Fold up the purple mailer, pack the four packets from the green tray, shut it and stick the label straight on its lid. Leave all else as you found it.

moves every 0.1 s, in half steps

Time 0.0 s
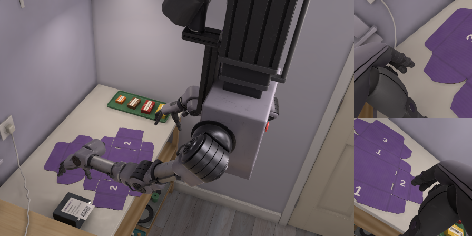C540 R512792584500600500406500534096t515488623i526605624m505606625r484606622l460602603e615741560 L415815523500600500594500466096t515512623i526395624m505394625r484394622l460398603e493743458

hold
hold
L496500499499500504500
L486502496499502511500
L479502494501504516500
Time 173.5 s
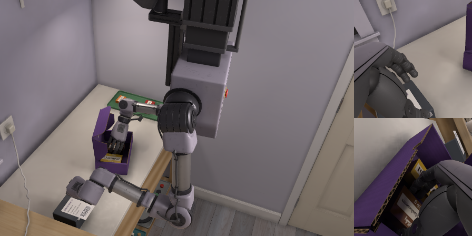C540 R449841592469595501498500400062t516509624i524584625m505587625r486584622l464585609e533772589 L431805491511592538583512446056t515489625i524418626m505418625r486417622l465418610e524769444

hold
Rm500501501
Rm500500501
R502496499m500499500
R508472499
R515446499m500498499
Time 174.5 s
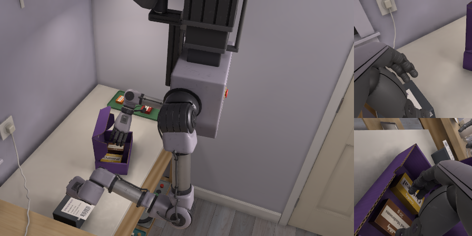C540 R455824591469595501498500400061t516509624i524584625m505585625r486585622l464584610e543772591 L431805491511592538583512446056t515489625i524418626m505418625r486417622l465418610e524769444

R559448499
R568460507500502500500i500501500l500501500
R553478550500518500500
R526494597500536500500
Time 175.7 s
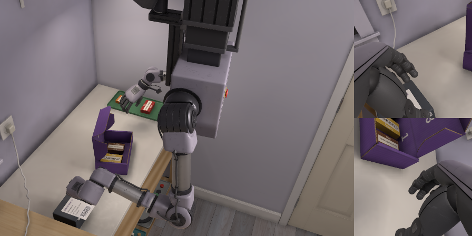C540 R462817647479595521429500430061t516509624i524585625m505585625r486585622l464585610e562747635 L431805491511592538583512446056t515489625i524418626m505418625r486417622l465418610e524769444

R449508618502564499500
R446508615503566501500
R443510612503570501500
R446512603503570501500
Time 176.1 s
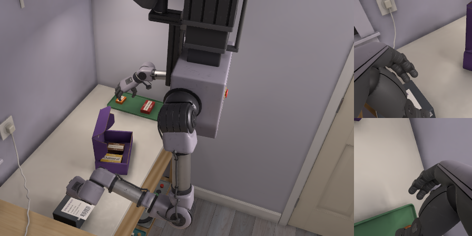C540 R453818668489595528407500463061t516509624i524585625m505585625r486585622l464585610e549753632 L431805491511592538583512446056t515489625i524418626m505418625r486417622l465418610e525769444

R446514592502570499500
R452516582502570499500
R461518566504570499500
R471520552504566499500
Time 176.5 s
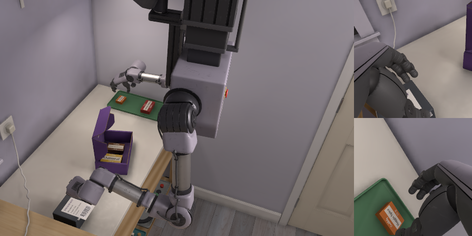C540 R443821689506595529402500519061t516509624i524585625m505585625r486585622l464585610e529758626 L431805491511592538583512446056t515489625i524418626m505418625r486417622l465418610e525769444

R481514525504542499500
hold
R497502499
R501502497500500500500
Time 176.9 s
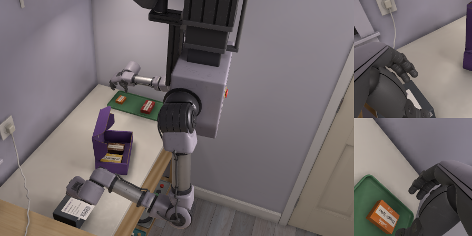C540 R441822692512595529407500537061t516509624i524585625m505585625r486585622l464585610e521758623 L431805491511592538583512446056t515489625i524418626m505418625r486417622l465418610e525769444

hold
R500500500
R500506500
R499534503500502500500
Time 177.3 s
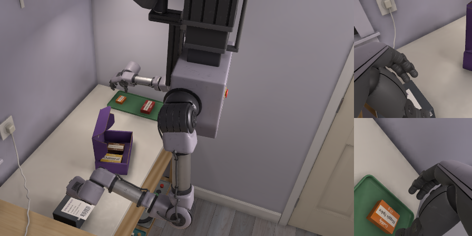C540 R441823692511595529407500537061t516509624i524585625m505585625r486585622l464585610e521758623 L431805491511592538583512446056t515489625i524418626m505418625r486417622l465418610e524769444

R499564503500504500500
R499570503
R498562501
R501550502
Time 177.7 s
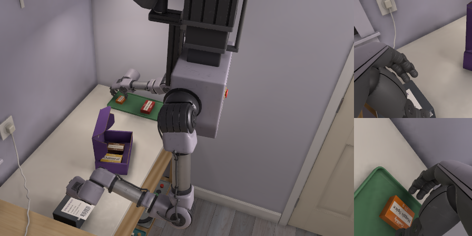C540 R441835693512595528408500538061t516509624i524585625m505585625r486585622l464585610e512757620 L431805491511592538583512446056t515489625i524418626m505418625r486417622l465418610e524769444

R499542498
R500524500
hold
hold
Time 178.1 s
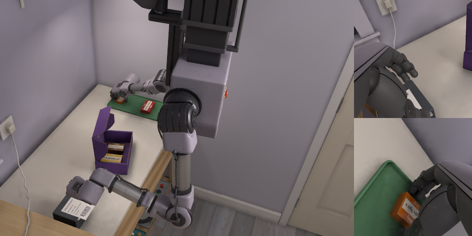C540 R441841693512595528408500538061t516509624i524585625m505585625r486585622l464585610e505754620 L431805491511592538583512446056t515489625i524418626m505418625r486417622l465418610e524769444

Rt499502500i500498500m500498500r500498500
Rt499506500i500495500m500495500r500495500l501496500
hold
Rt500505500i500495500m500495500r500495500
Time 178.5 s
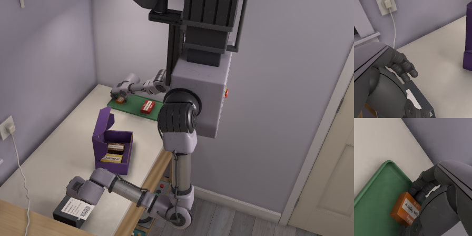C540 R441841693512595528408500538051t515514624i524580625m505580625r486580622l465582610e505754620 L431805491511592538583512446056t515489625i524418626m505418625r486417622l465418610e524769444

Rt500504500i500495500m500495500r500495500l501497500
Rt500504500i500495500m500495500r500495500
Rt500504500i500495500m500495500r500495500l501497500
Rt500504500i500495500m500495500r500495500l501497500
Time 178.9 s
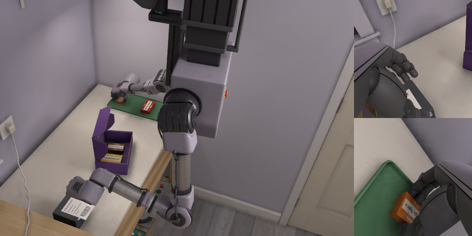C540 R441841693512595528408500538041t515518624i523574625m505574625r487574622l465578610e505754620 L431805491511592538583512446056t515489625i524418626m505418625r486417622l465418610e524769444

Rt500504500i500495500m500495500r500494500
Rt500499500i499495500m500501500r500495500l501497500
Rt501504500i500499500m500500499r500496500l501495500
Rt501509499i500497499m500499499l502492500
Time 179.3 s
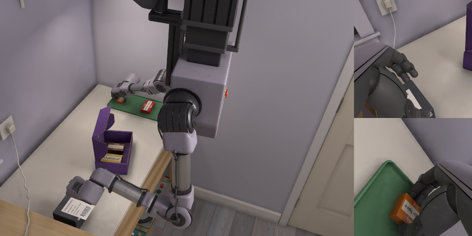C540 R441841693512595528408500538040t515517624i523572626m505573625r487569622l466575610e505754620 L431805491511592538583512446056t515489625i524418626m505418625r486417622l465418610e524769444

Rt501514498i500496499m500497500
Rt501511498i500495499m500497500
Rt501511498i499492499m500495499r500497499l501497499
hold
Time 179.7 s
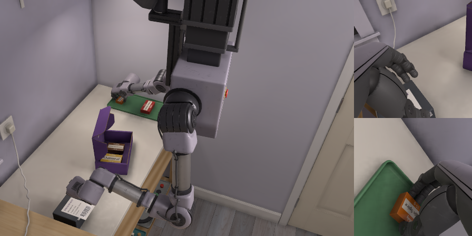C540 R441841693512595528408500538037t515520624i523572626m505573625r487568622l468567609e505754620 L431805491511592538583512446056t515489625i524418626m505418625r486417622l465418610e524769444

hold
R500484500
R500468500
R502458499
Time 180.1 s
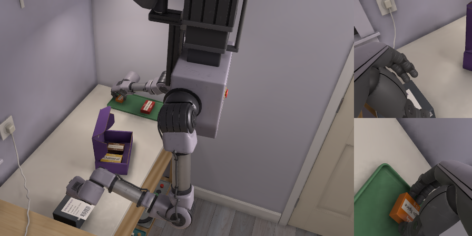C540 R441837693512595528408500538037t515520624i523572626m505572625r487567622l468566609e509756620 L431805491511592538583512446056t515489625i524418626m505418625r486417622l465418610e524769444

R503456497500496500500
R511458482500474500500
R522462459500448500500
R535466440500432500500
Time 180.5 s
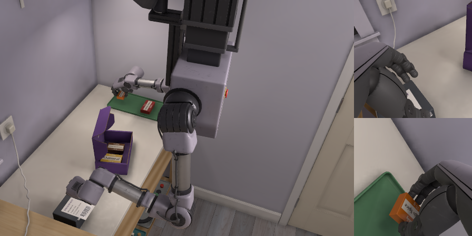C540 R444828687505595531401500515037t515520624i523572626m505572625r487567622l468566609e524759622 L431805491511592538583512446056t515489625i524418626m505418625r486417622l465418610e524769444

R541468427500430500500
R547470414498430501500
R553472402497428499500
R557476392497428499500
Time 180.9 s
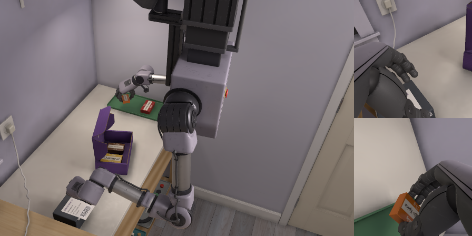C540 R453822669490595530406501465037t515520624i523572626m505572625r487567622l468566609e547756629 L431805491511592538583512446056t515489625i524418626m505418625r486417622l465418610e524769444

R555480387498432501500t500512498i500494499r500499500
R552484383498436501500
R546486381497438499500
R540488379497440499500
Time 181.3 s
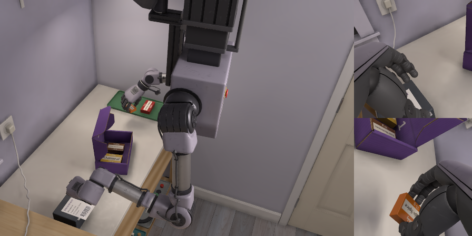C540 R461819647479595524427501432037t514520624i523572626m505572625r487568622l468566609e562750632 L431805491511592538583512446056t515489625i524418626m505418625r486417622l465418610e524769444

R534488377497442499500
R527492375497446499500
R521494375497448499500
R510494374497448499500
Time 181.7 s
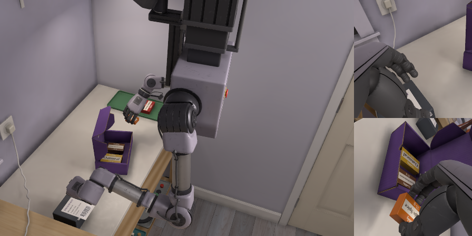C540 R468817618471595512463501407037t514520624i523572626m505572625r487568622l468566609e566754625 L431805491511592538583512446056t515489625i524418626m505418625r486417622l465418610e524769444

R503494372498448501500
R495494371498450501500
R491496380497456499500
R490498421499470498500
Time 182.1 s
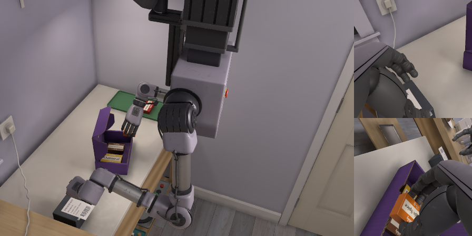C540 R467815592469595501495500400037t514520624i523572626m505572625r487568622l468566609e559767601 L431805491511592538583512446056t515489625i524418626m505418625r486417622l465418610e525769444

R494500470
hold
hold
hold
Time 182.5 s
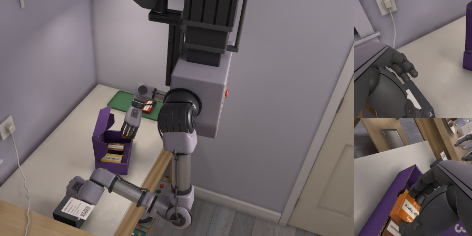C540 R466816591469595501498500400037t514520624i523572626m505572625r487568622l468566609e556769596 L431805491511592538583512446056t515489625i524418626m505418625r486417622l465418610e524769444

hold
R470510499
R441520499
R422522499
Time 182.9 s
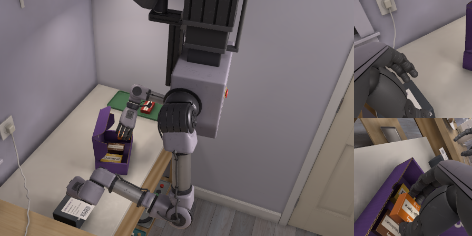C540 R461818591469595501498500400037t514520624i523572626m505572625r487568622l468566609e549771593 L431805491511592538583512446056t515489625i524418626m505418625r486417622l465418610e525769444

R430526500
R452540501500500500500
R472556499
R490562501
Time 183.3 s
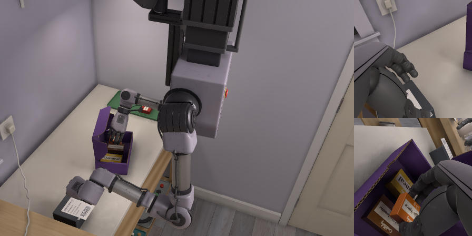C540 R450828591470595500498500400037t514520624i523572626m505572625r487568622l468566609e537772590 L431805491511592538583512446056t515489625i524418626m505418625r486417622l465418610e525769444

R496558501
R498544501
R500526500t501509499i500495499m500497500
R500512500t500503500i500498500m500499500r500499500
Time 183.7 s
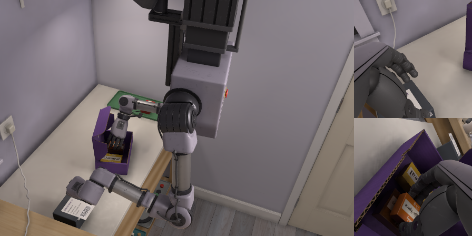C540 R449835591469595501498500400037t514520624i523572626m505572625r487568622l468566609e534772589 L431805491511592538583512446056t515489625i524418626m505418625r486417622l465418610e525769444

Rt500499500i500501500m500501500r500501500
Rl500501500
Ri500501500m500501500r500502500l500502500
Rt500499500i500501500m500501500r500502500
Rt500497500i500503500m500503500r500504500l499504500
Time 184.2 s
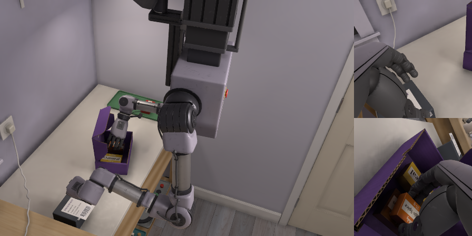C540 R449836591469595501498500400042t514517625i523574626m505574625r487570622l468568609e534772589 L431805491511592538583512446056t515489625i524418626m505418625r486417622l465418610e524769444

Rt500494500i501507500m500506500r499508500l498508500
Rt501496500r499510500l498510500
Rt501498500
Rt501501500l499505500
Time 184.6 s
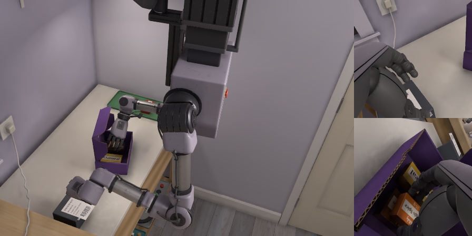C540 R449836591469595501498500400052t515513625i523580626m505580625r486580622l465578609e534772589 L431805491511592538583512446056t515489625i524418626m505418625r486417622l465418610e524769444

Rt500501500
hold
Ri500499500
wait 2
R513468500
R525438500
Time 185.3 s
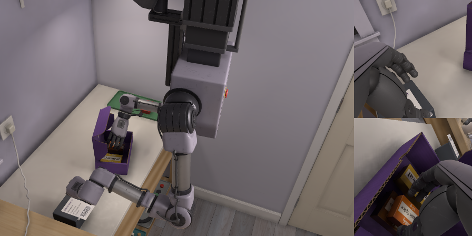C540 R451831591469595501498500400051t515514625i523579626m505580625r486580622l465580609e536772589 L431805491511592538583512446056t515489625i524418626m505418625r486417622l465418610e524769444

R538426500
R546430499
R563440500
R576452506500502500500t500499500i500502500m500501500r500501500l500502500
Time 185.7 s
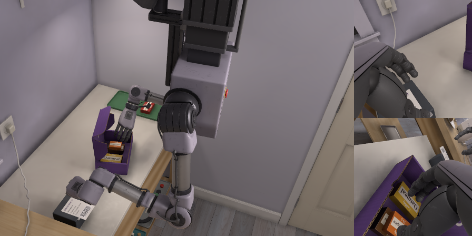C540 R461818591469595501498500400051t515514625i523579626m505580625r486580622l465580609e548771593 L431805491511592538583512446056t515489625i524418626m505418625r486417622l465418610e524769444

R566474545500516500500t500495500i500505500m500505500r500505500
R542492587500532500500t500492500i501508500m500508500r499508500l498508500
R528500613500542500500t500489500i501510500m500510500r499510500
R523502613498544501500t500491500i501508500m500508500r499508500l499506500
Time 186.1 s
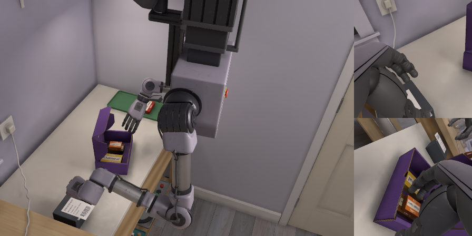C540 R470816609470595508475501403070t515505625i524589626m505589626r485590622l463588609e565761614 L431805491511592538583512446056t515489625i524418626m505418625r486417622l465418610e524769444

R526504614498546501500m500505500
R524504614500548500500l499503499
R522502615500552500500
R519504614501556502500
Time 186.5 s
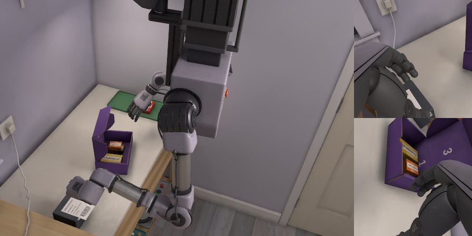C540 R475816633475595517443500418076t515501625i525592626m505592626r485593622l463591608e573741636 L431805491511592538583512446056t515489625i524418626m505418625r486417622l465418610e524769444

R518506610503558501500
R517508608503562501500
R514508603502564499500
R512508597502564499500
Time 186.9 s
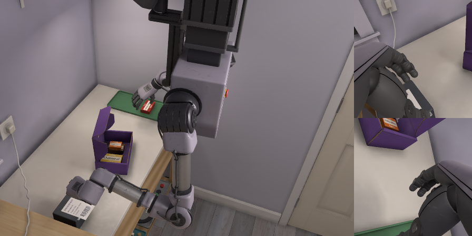C540 R479817655485595526413500450076t515501625i525592626m505592626r485593622l463592608e575731642 L431805491511592538583512446056t515489625i524418626m505418625r486417622l465418610e524769444

R511510583502562499500
R510514579503566501500
R508516567503566501500
R505516558503564501500
